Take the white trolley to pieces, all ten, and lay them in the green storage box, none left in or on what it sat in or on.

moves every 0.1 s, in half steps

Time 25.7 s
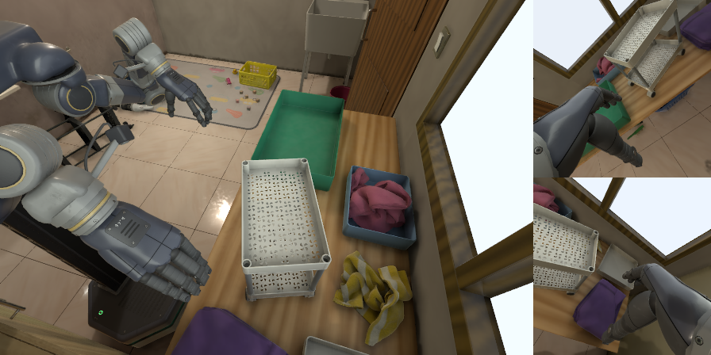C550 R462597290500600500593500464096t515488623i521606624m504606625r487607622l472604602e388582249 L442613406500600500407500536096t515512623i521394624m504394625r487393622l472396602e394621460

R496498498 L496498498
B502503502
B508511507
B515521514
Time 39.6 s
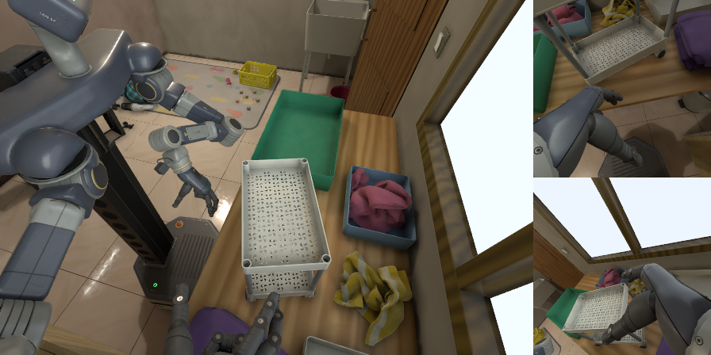C550 R488584272510542590599505487096t515488623i524605624m506606625r490540566l478539560e404605266 L444668361475590465403476509096t515512623i524395624m506394625r490460567l478461560e466652440

L525518523510494485500e520472514
L523514522508494488500e518476513
L521512521507494490500e515480511
L517512519507496490500e513482510
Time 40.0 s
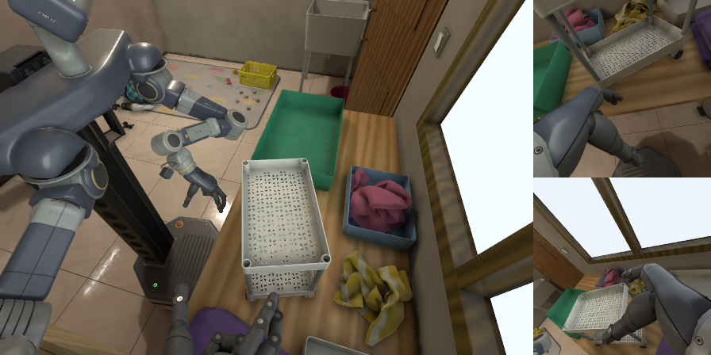C550 R488584272510542590599505487096t515488623i524605624m506606625r490540566l478539560e404605266 L450672365486594470401486503096t515512623i524395624m506394625r490460567l478461560e470647443

L514510518506498492500e509484509
L511506514503498493500e507488508
L508504511503498495500e505490504
L504502506e504494502
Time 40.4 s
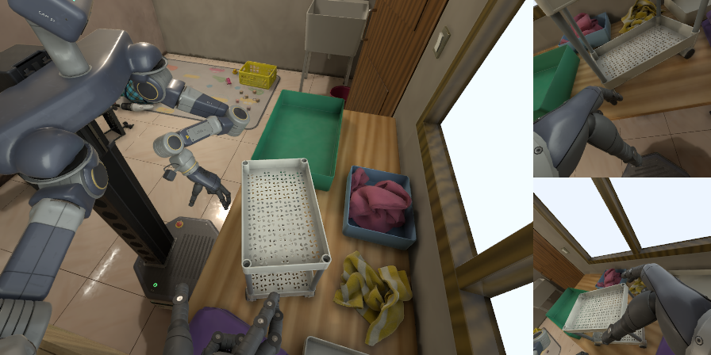C550 R488584272510542590599505487096t515488623i524605624m506606625r490540566l478539560e404605266 L454674368491596473400491501096t515512623i524395624m506394625r490460567l478461560e472644445

L500500504e502496501
hold
hold
L499500502
hold
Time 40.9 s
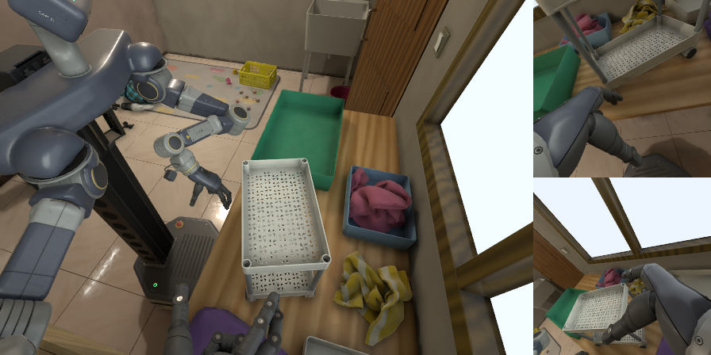C550 R488584272510542590599505487096t515488623i524605624m506606625r490540566l478539560e404605266 L454674368492596473400491501096t515512623i524395624m506394625r490460567l478461560e472644445

R497506505t500507501i500490501m500492500 L500498496501498498500t500493501i500510501m500508500
R498520508t500512501i500485501m500488500 L504492482502496496500t500488501i500515501m500512500
R498544510t500512501i500486500m500488500 L513484459502496492500t500488501i500514500m500512500
R498574514t500513500i500489500m500488500 L521476432502494486500t500487500i500511500m500512500
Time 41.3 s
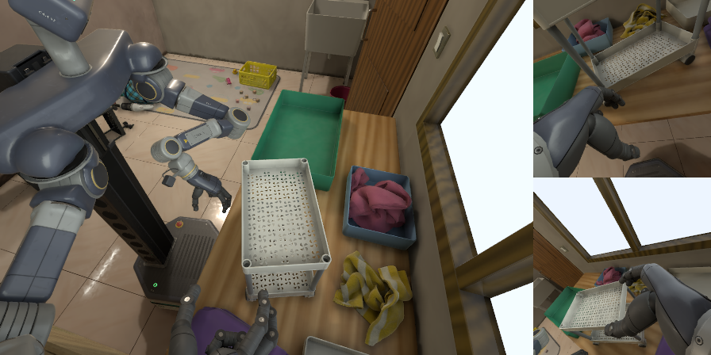C550 R488591273510542590599505487077t515500624i524590625m506594625r490540566l478539560e403609266 L456672362497597474400496498077t515500624i524410625m506406625r490460567l478461560e473643438

R499594517t500512500i500488500m500488500e476568504 L526470413504492482500t500488500i500512500m500512500e503460400
R499602520t500513500i500487500m500488500e476570509 L528468405505490480500t500487500i500513500m500512500e497452394
R499602521t500513500i500488500m500488500e480570515 L529466403503490479500t500487500i500512500m500512500e487454401
R500602524t500511500i500488500m500488500e482568518 L529466405503490479500t500489500i500512500m500512500e478456407
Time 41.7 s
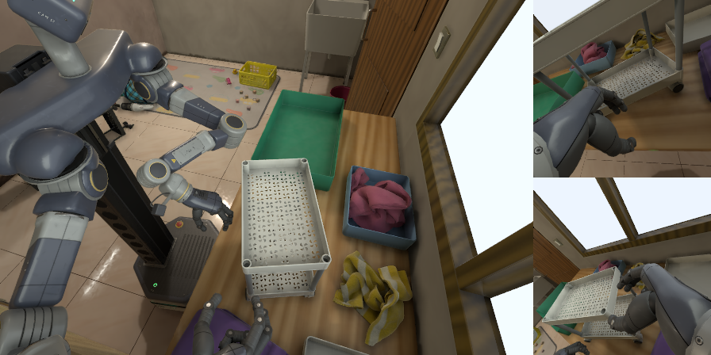C550 R488614277510542590599505487047t515515624i524575625m506579625r490540566l478539560e397625268 L463665340513597478401511490047t515485624i524425625m506421625r490460567l478461560e471633416

R500604524t500510500i500495500m500488500e483564521 L529466407503490479500t500490500i500510500m500512500e471454413
R499604521t500508500i500495500m500495500e484560524 L529468405503490479500t500491500i500505500m500511500e463456414
R500598524t500502500m500495500e488558525 L536474406503492479500t500492500i500503500m500505500e456460421
R502592534t500503500e489556528 L545484411503492479500t500497500m500503500e449468429
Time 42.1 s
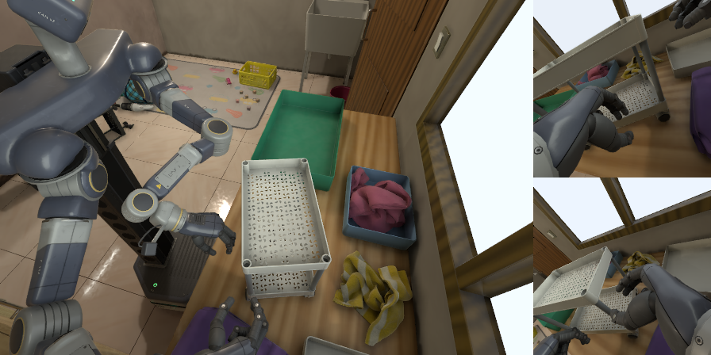C550 R489637282510542590599505487031t515523624i524569625m506570625r490540566l478539560e393639273 L471659319528594483405526484027t515474624i524432625m506432625r490460567l478461560e463624397

R503574541t500505499i499497499m500496499r500501499l501500499e490548526 L555506431501492483500i500502500m500501500e456482448
R501544540t500502500i500499500m501499500r500501500l501500500e491532520 L565538467502496487500t501492498i499506499m500506498r500499498l501500498e477506478
R501520531t500505499i500497499m500497499r500500499l500500499e495516511 L565552493500498491500t500497499i500502499m500501499r500500499l501500500e493520501
R500506518500500500500t500499500i500501500m500501500r499500500l500500501 L548544505t500499500i500499500m501500500e501518507
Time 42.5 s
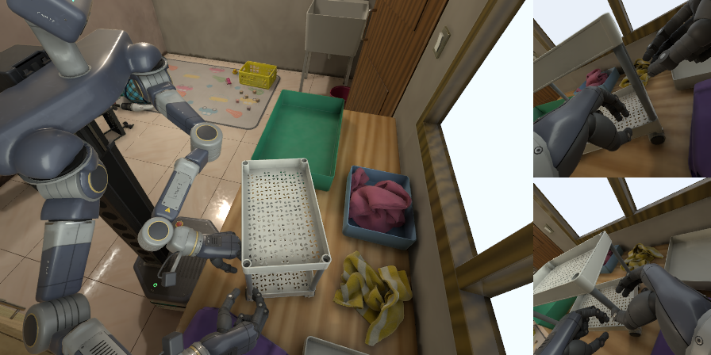C550 R490646289510542590599505487025t515527624i524566625m506567625r490540566l479539559e391647278 L485666311536592486408533481019t516470623i523436625m506436624r490460566l479461559e456623390

Rl500499500 L528528507r500500501
Rl501500500 L512512503m500499501
hold
Rr501500500 L498500504t500501500
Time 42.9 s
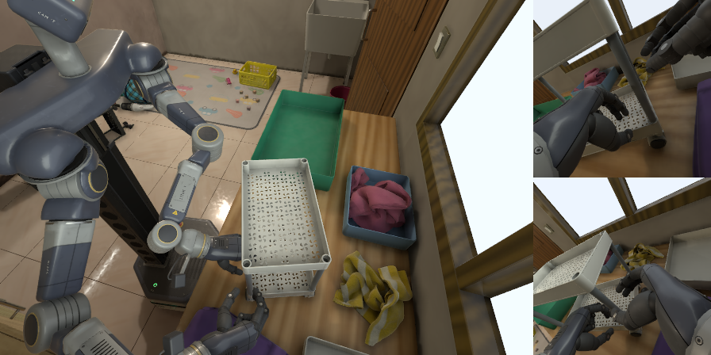C550 R490646289510542590599505487028t515525624i523568625m506569625r489540566l479539560e391647278 L487669311537592485408534481023t515472624i524434625m506434625r490460566l479461560e457624391

hold
hold
hold
R498496504 L497498505
R496496505
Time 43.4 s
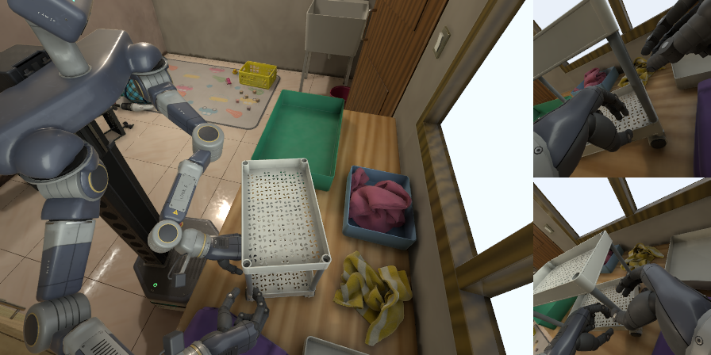C550 R490646289510542590599505487028t515525624i523568625m506569625r490540566l479539560e391647278 L487669312537592485408534481024t515473624i524434625m506434625r490460566l479461560e457625391

hold
L496498503
hold
R500500504
R501504512 L498508504
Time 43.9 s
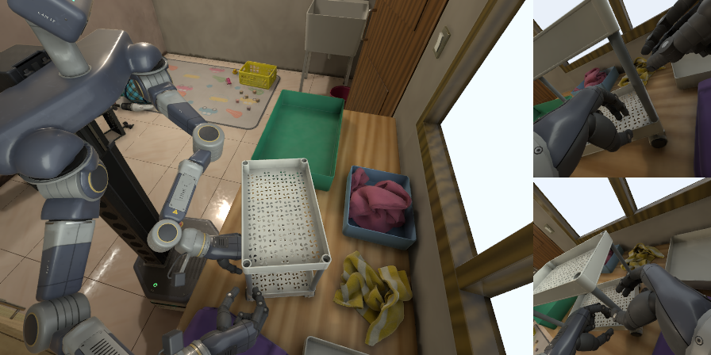C550 R489646290510542590599505487028t515525624i523568625m506569625r490540566l479539560e391647278 L487669312537592485408534481024t515473624i524434625m506434625r490460566l479461560e457625392

R501508521 L500520504
R501512529 L500532504
R501516536t500502500i500498500m500497500 L499536502t500497500i500503500m500504500
R502514534t500504500i500497500m500496500 L499534502t500496500i500505500m500505500
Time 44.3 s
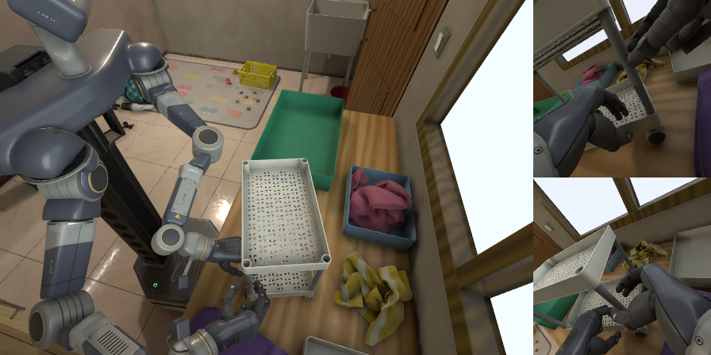C550 R490649295510542590599505487027t515526624i523568625m506568625r490540566l479539560e390651281 L487676312537592485408534481023t515472624i524434625m506434625r490460566l479461560e456628392

R501510527m500496500 L499528502t500496500m500505500
R499504517t500503500i500497500m500496500 L496516503t500496500i500505500m500505500
Rt500503500i500497500m500496500 L496506503t500497500i500505500m500505500
R499496502t500503500i500497500m500496500 Lt500497500i500505500m500505500
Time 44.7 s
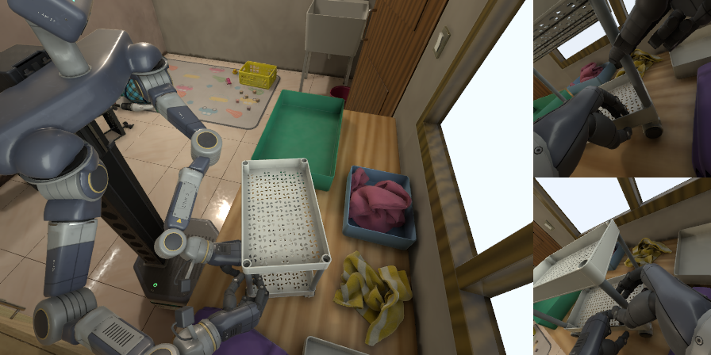C550 R491651299510542590599505487018t515530624i523564625m506563625r490540566l479539560e390653282 L487680312537592485408534481012t515467624i524441625m506441626r490460566l479461560e455630391

R499494502t500503500i500497500m500496500 L499500502t500497500i500505500m500505500
Rt500503500i500496500m500496500 Lt500496500i500505500m500505500
Rt500503500m500495500 Lt500496500i500505500m500505500
Rt500499500i500496500m500501500 Lt500496501i500505500
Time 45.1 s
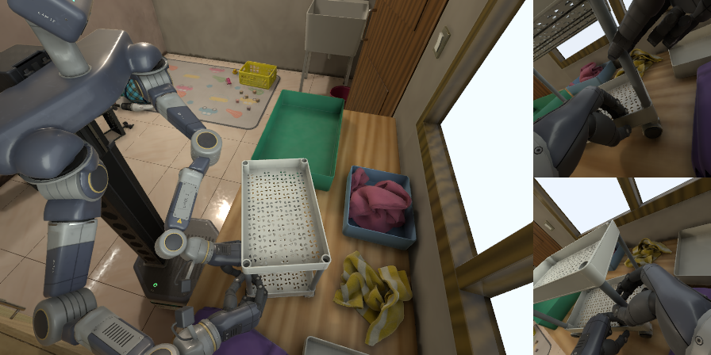C550 R491650299510542590599505487012t515532624i523560625m506559626r490540566l479539560e390652282 L487680312537592485408534481003t515464624i524446626m506446626r490460566l479461560e455630391

Ri500496500 Lt500497499i499502499m500503498
Ri500496500 Lt501486494i498507496m500508495r500500498l500500498
Ri500496500 L496500503t503475488i497512494m499513492r500500497l500500497
R496496503i500496500 L498502504t504471486i497513494m498515492
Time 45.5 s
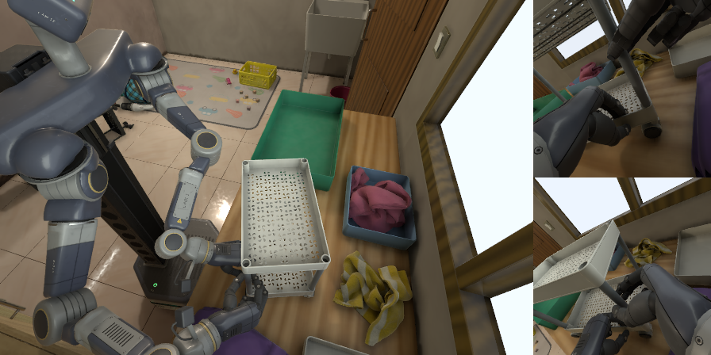C550 R491650299510542590599505487013t515530624i524556625m506561625r490540566l479539560e390652282 L487680312536592485408534481000t515462623i524449625m507448625r490460565l479461558e455630391

R496492503t500501500i500499500 L498502504m498515492r500500497l501500497
R499488502t501511497i499496498m500495498r500500499l500500499 L498502504r500500497
R499488502t502518494i498493496m500491496r500500497l500500497 Lm497515491l501499498
R499488502t501513496i499494497m500494497e499490493 Lr500500497l500500498
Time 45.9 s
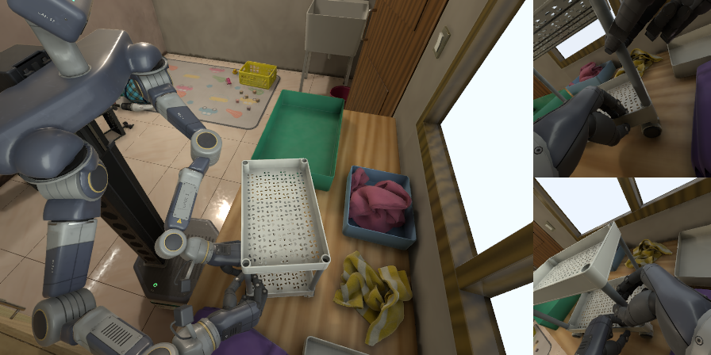C550 R491649299510542590599505487008t515533624i523554625m506559624r491540565l479539558e390652281 L487681312537592485408534481000t515461623i524449625m505448626r490460561l479461555e455630392

R497490501t501514495i499493497m500494497r500500497l501500497 L498498504
Rt502517494i498492497m499493497r500500497l501500497 L498496504i496513494r500500497l500500498
Rt502520493i498491496m499491496
Rt503522491i497489495m499489495r499500497l500500498
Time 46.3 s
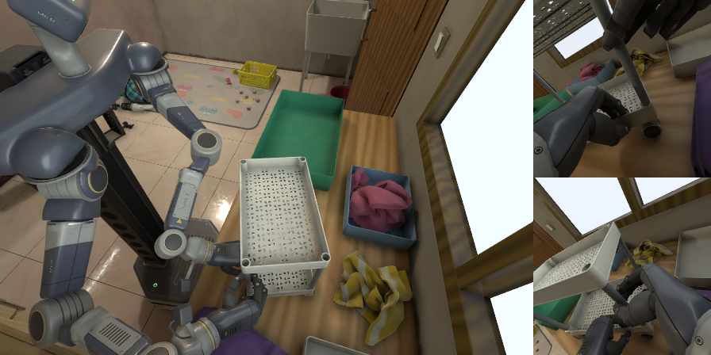C550 R491648299510542590599505487007t515534623i523554624m506559624r491540561l480539555e390651281 L487680312536592485408533481000t515461623i526449625m504448625r491460558l479460553e455630392

Rt503523491r499500497l500500498 Lr499499498l500499498
Rt503524491i498488496m500488495
Rt503525490i498487495m500487494r500501498l500501498
Li494513494r500498499l500499499
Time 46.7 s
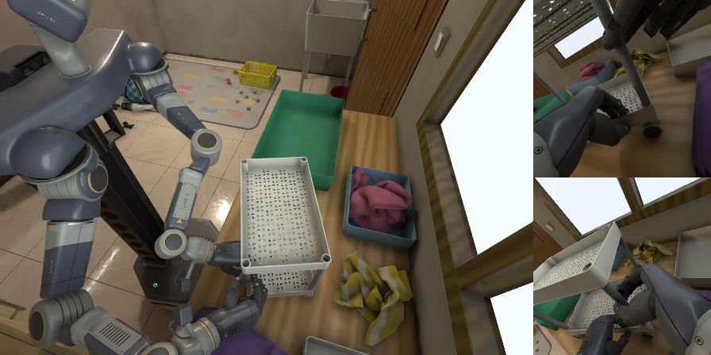C550 R491648299510542590599505487005t515535623i524553625m507558624r490540558l479540553e390651281 L487680312536592485408533481000t515461623i526449625m504448625r490459557l479459551e455630392

Rt503526489
Rm498487494r500501499l500501499
hold
Rt503523490i497489495m498485493r500501499l500501499
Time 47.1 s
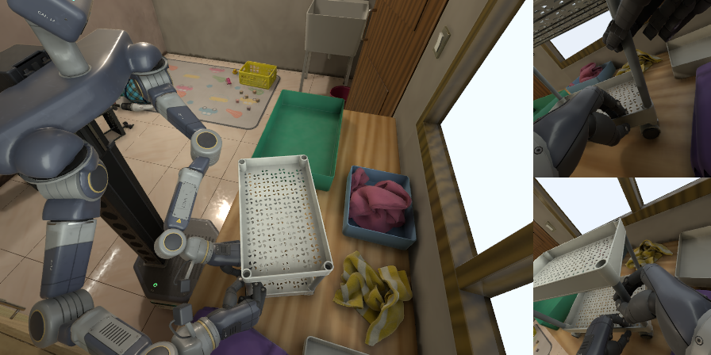C550 R491648299510542590599505487000t515544621i523550623m506553622r490541557l478541551e390651281 L487680312537592485408534481000t515461623i523449625m504448625r490458556l478458551e455630391

Rt504519491m499491496r500501499
L500502504
Rt504520491i497488495r499502499
Rm500491495
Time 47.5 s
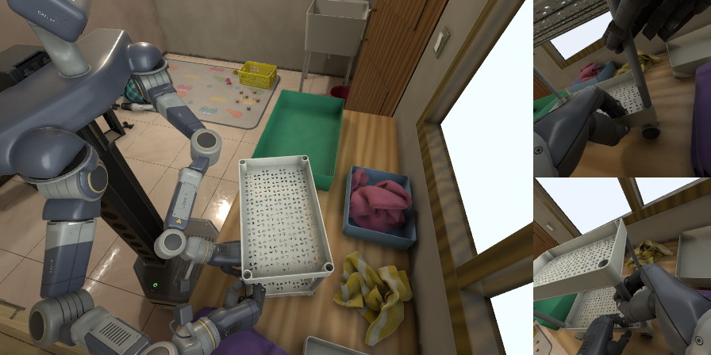C550 R491648299510542590599505487000t514545621i522550624m505552623r490542556l478541551e390651281 L487680312537592485408534481000t515461623i523449625m504448625r490458556l478458551e454630391

hold
Rt504520490i498487495m501490495
hold
R498498499
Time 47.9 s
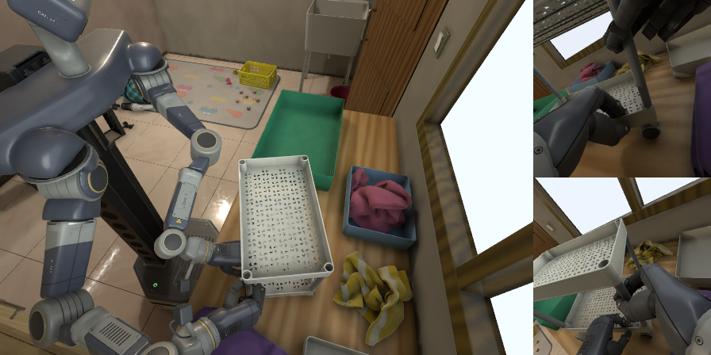C550 R491648299510542590599505487000t515545621i522551625m506551623r490543556l478541551e390651281 L487680312537592485408534481000t515461623i523449625m504448625r490458556l478458551e455630391

R498498504t504521489i497486494m499490495 L499502506496498500500
R498498508 L499502506494498499500
R497498512i498484493 L499502506492498498500
R496498514t502513495i502489496m499495497 L499500506491500500500t503473487i496514493r500499500
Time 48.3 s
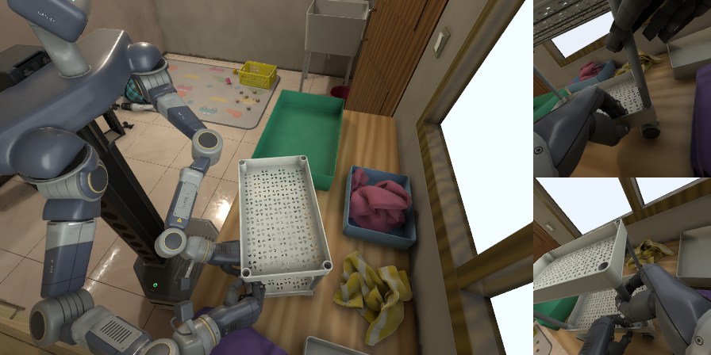C550 R491647300510542590599505487000t514544622i519551625m507550623r490543556l478541551e390651281 L487680312537591482408533479000t515461623i523449625m504448625r490458556l478458551e455631392

R496498514t501502500i501499500m500500499 L499500506491500500500
R498498510t499500500i499502500m500502500 L498498504494500499500
R497500507t500499500i498503500m500503500 L496498503494500499500
Rt500497499i499504500m500504500
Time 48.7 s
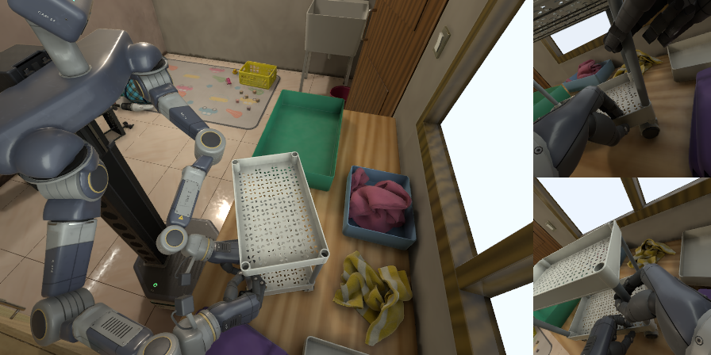C550 R491648302510542590599505487000t515543622i521553626m508552623r490543556l478541551e389652282 L487681312537590477408532478000t514461623i517448625m504448625r490457556l478458551e457632394

R498502504t500488501i500512500m500511501r500498504l500499503
R499502502t500488502i501511500m500511502
R497504496t500490502i502510500m500509502r500498507l501498506
R497506492498500499500t500494501m499504501r500500504 Lt503474488
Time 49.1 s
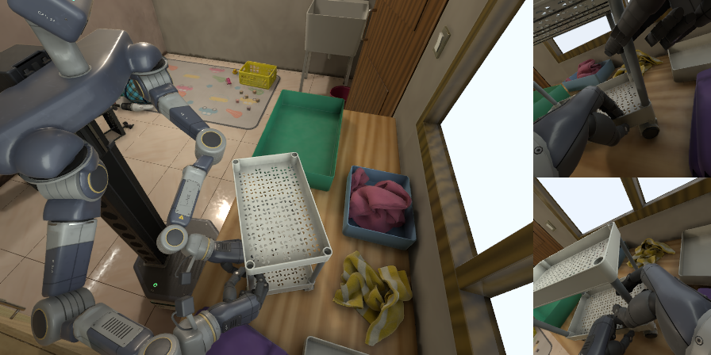C550 R490649302510542590599505487018t515531624i521564626m508564625r490541560l478540554e389652282 L487681312537590477408532478000t514461623i517448625m504448625r490457556l478458551e457632395

R497508488i502502500r500500504l500500503
R497508488498500499500m499501500l500500502
R496506489r500500502
R496504494r500500502l501500502
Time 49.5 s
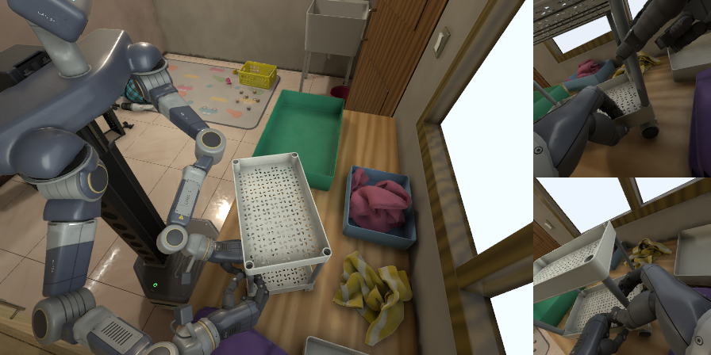C550 R490651299510543590599504487023t515528624i523566626m507567625r490541564l478539558e389653282 L487681312537590477408532478000t513461623i517448625m504448625r490457556l478458551e457632395

hold
Rr500499501l501500501
Rr500499501
hold
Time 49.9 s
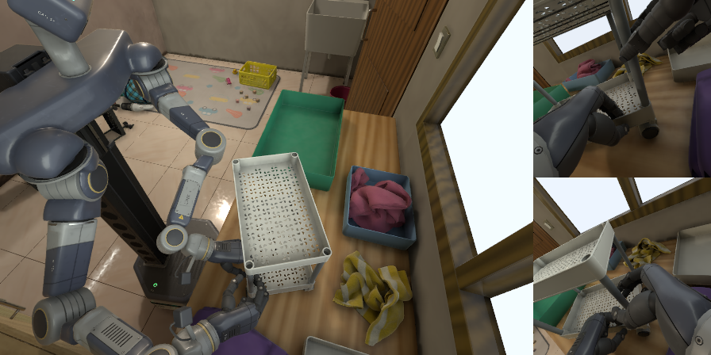C550 R490651298510543590599504487023t515528624i523566626m506567625r490540566l479539559e389653282 L487680312537590477408532478000t513461623i517448625m504448625r490457556l478458551e457632395

Rm499499500 Lt502474488i502516493
R499498502502500501500
R502498501508500502500 Li500515493
R504500500515500501500t500503501i500494500 Li495510496
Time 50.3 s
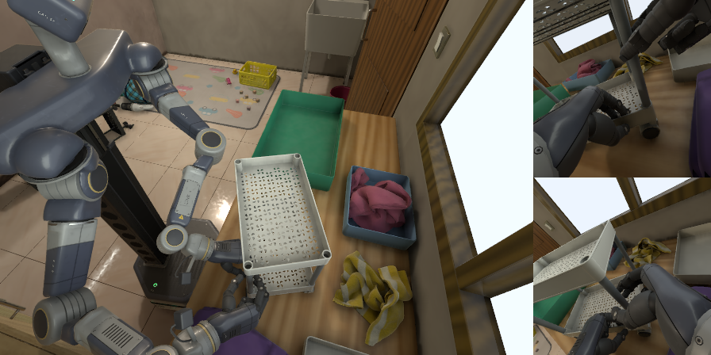C550 R490651298510540591599505487023t515528624i523566626m506566625r490540566l479539559e390653282 L487680312537590477408532478000t514461623i527450625m504449625r490457556l478458551e457632395

R504502500517500501500m501500500
R504500502513500502500t500504500i500494500
R501496503506500501500t500506500i500494500 Lt503474488i496511495
Rt500506500i500494500
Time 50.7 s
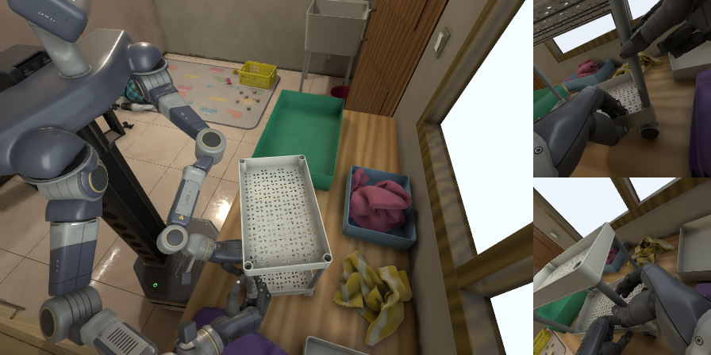C550 R492651298510532594599507488016t515531625i523559626m506566625r490540566l479539559e392654283 L487680312537590477408532478000t513461623i525449625m504448625r490457556l478458551e457632395

R496496503t500500499i500493500 Li496512494
Rt500504499i500496499m500498500
R499496502t502514495i499493497m499493498r500500498l500500498
Rt503525491i498490495m499489496r500500497
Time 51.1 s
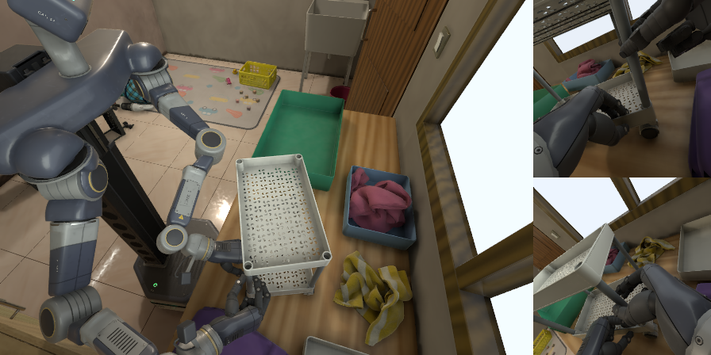C550 R491650298509532594599507488011t515533624i524556626m506564625r490540566l479539559e392654283 L487680312537590477408532478000t513461623i526449625m504448625r490457556l478458551e457632395

Rt503527489i497487494m499489495l501500497
R497498501t503524490i497486494r500500497
R497498501r500500497l501501498 Lt504474488i494513494
Rl500500498
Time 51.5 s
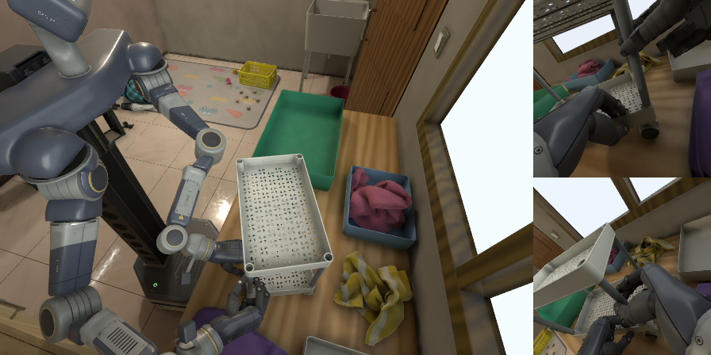C550 R491650298509532594599507488006t515537624i525555625m506560623r490540562l479540556e392654283 L487680312537590477408532478000t513461623i525449625m504448625r490457556l478458551e457632395

Rr500500497l500500498
hold
R497494501r500501497l500501498 L500500504i499515493
R498492504498500499500e499492493
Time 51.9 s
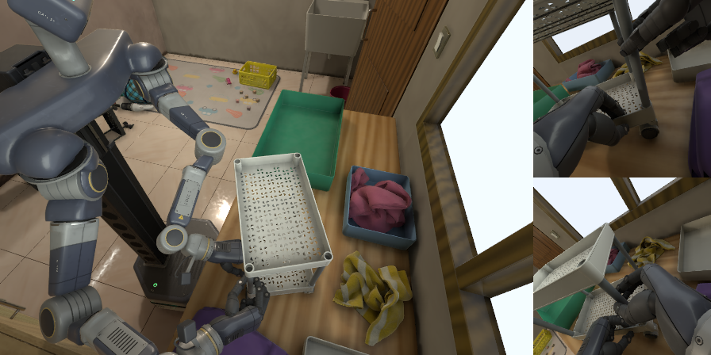C550 R491650298509532594599507488006t515537623i525555625m506561623r490540559l479540554e392654283 L487680312537590477408532478000t513461623i522448625m504448625r490457556l478458551e457632395

R498488504 L498502504
R496486505496500498500r500501498l500501498 Li496513494
R496486505
R497490505498500499500
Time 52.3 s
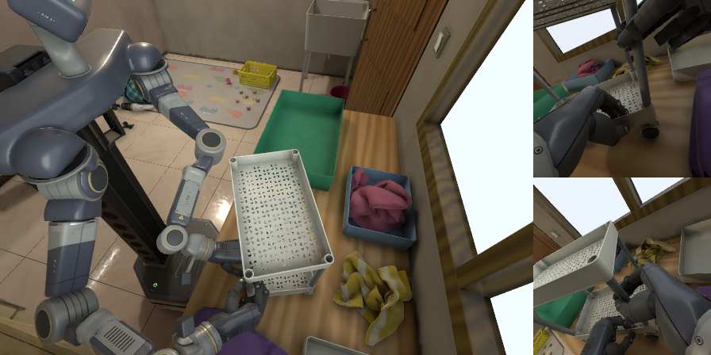C550 R491648299510534594599506487000t515545621i524551624m505556622r490541557l478541552e391653282 L487681312537590477408532478000t514461623i525449625m504448625r490457556l478458551e457632395

R498492504t503515494m500496499r500501499
Ri497491496
Rr499502499
Rt503515493i497490496m500496498
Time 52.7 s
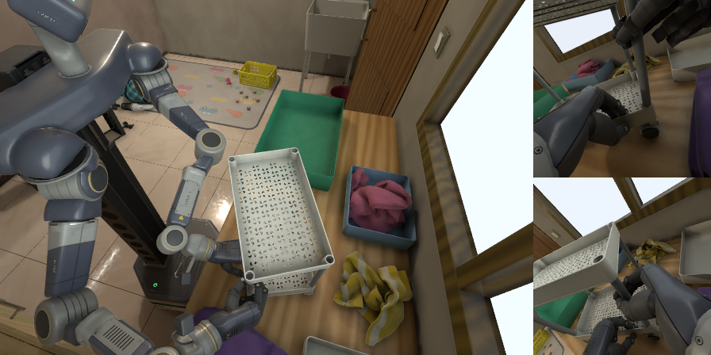C550 R491647299510534594599506487000t514546621i523551624m505555622r490542556l478541551e391653282 L487681312537590477408532478000t514461623i525449625m504448625r490457556l478458551e457632394

Ri497489496
Li495514493
hold
Ri498488495
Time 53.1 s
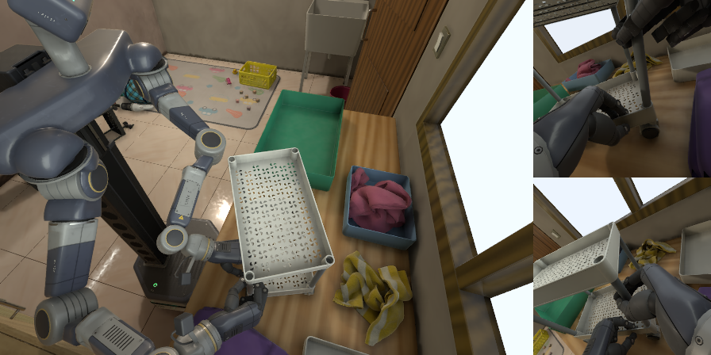C550 R491647299510534594599506487000t514546621i522552625m506555622r489543556l478541551e391653282 L487681312537590477408532478000t514461623i524449625m504448625r490457556l478458551e457632394

Rt504516493
hold
R498498504m500496499 L498498504
R497498507
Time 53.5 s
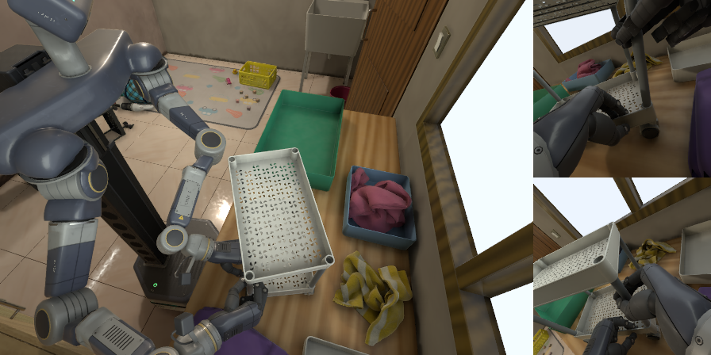C550 R491647299510534594599506487000t514546621i523552625m506555622r489543556l478541551e391653282 L487681312537590477408532478000t514461623i524449625m504448625r490457556l478458551e457632394

R495498511
R494498513t503512495i498489496m500497499 Lt502482493i497510496m501511494
R495498515t502505499i499493498m500501501 Lt501496499i499502499m500503499
R495498515t502503499i499494498 L499496502t500501500i500499500m499499500
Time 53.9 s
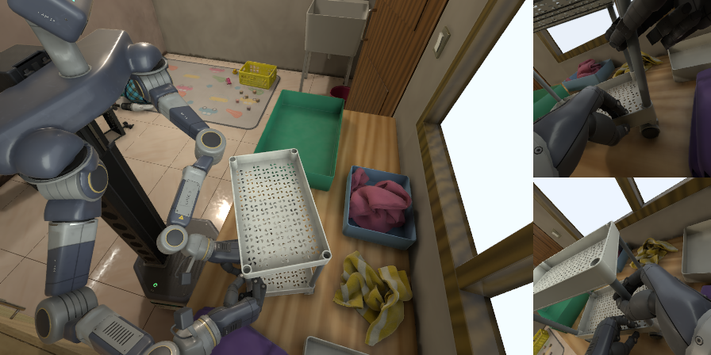C550 R491647302510534594599506487000t514546622i524551625m506554623r489543556l478541551e390654283 L487681312537590477408532478000t514461624i524449625m506448625r490457556l478458551e457632395

R495498511t502505498 L499494502t500502500i500498500m499498500
R497498507t502507498i498493498 L499490502t500503500i500497500m499497500e502488496
Rt502508497m500499499 L498476504t500505500i501493500m500493500r500500501l500500501
Rt502508497 L496458503t500511500i500488500m500488500r500503503l500501503
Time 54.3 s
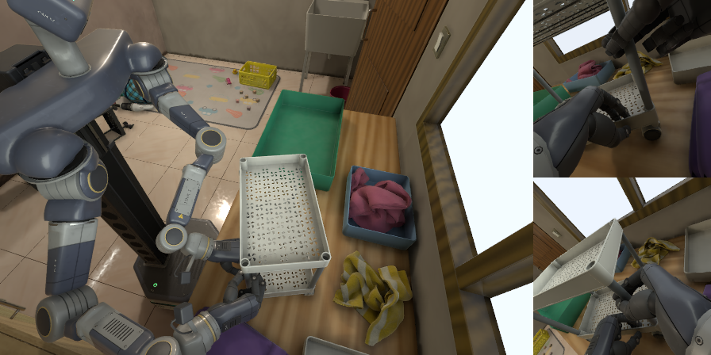C550 R490647303510534594599506487000t514545622i524552626m506555623r489543556l478541551e389654283 L487678312537590477408532478006t514466624i524445625m504444626r490457556l478458551e458630395

Rt502509497i498492497 L487434500t501509500i500489500m502490500r500502506l501503504
Rt502510497m500499500 L471418500t501504500i499493500r500500505l501502505
Rt502510496m500498500 L446422497r500500503l500501503
R496498503498500499500t502511496i498492497 L429428495r500500502l500500502e484464468
